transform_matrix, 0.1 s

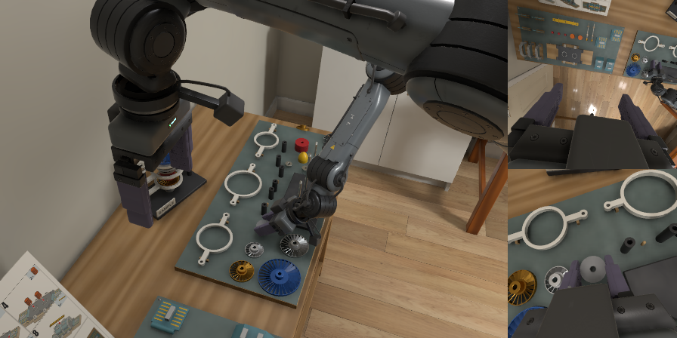R 543 -87 50, 66 -7 -74, -12 -99 -1, 40. L 540 374 625, 0 0 -100, 0 -100 0, 94. Base. Camera 300 728 1042, 24 -70 -68, -94 -35 3
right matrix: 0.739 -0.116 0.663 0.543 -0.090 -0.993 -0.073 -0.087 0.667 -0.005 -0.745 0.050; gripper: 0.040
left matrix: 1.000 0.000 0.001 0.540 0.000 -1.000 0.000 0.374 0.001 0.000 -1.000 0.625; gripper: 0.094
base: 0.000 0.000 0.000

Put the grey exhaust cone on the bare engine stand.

right matrix: 0.739 -0.112 0.664 0.543 -0.087 -0.994 -0.070 -0.088 0.668 -0.006 -0.744 0.075; gripper: 0.031
left matrix: 1.000 0.000 0.001 0.541 0.000 -1.000 0.000 0.374 0.001 0.000 -1.000 0.625
